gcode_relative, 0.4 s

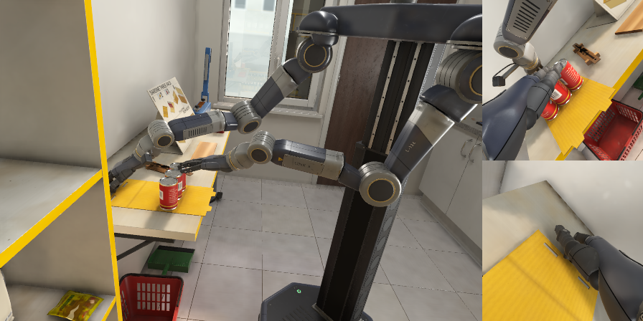R 601 -463 839, -2 -5 -100, 85 -52 1, 0, tips 64 96 79, 23 80 105, 5 85 111, -13 79 106, -32 69 91. L 409 -266 911, 10 -24 -97, -38 89 -26, 29, tips 55 -104 74, 27 -144 97, 4 -153 102, -18 -145 97, -39 -120 88. Camera 870 406 1348, -60 -70 -39, -78 62 9

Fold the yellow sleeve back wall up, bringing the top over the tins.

T1 G91 G1 X-12.3 Y11.3 Z0.2
T2 G91 G1 X1.6 Y1.5 Z-14.0 A0.0 B-0.4 C-0.5 S29.1
